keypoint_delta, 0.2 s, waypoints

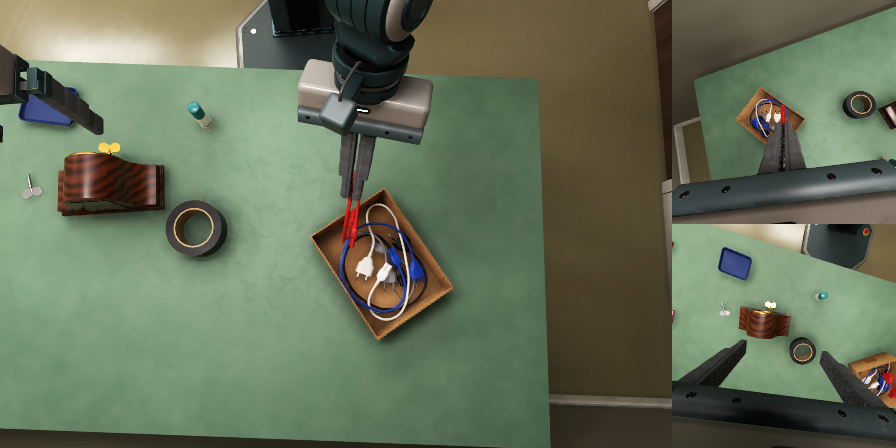R -398 552 213, 0 100 0, 100 0 8, 128. L 23 535 126, -5 91 -42, -98 5 21, 4. Camera 906, 0 99 14, 100 0 0

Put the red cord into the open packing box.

R500500500 L523502452515497492507497498
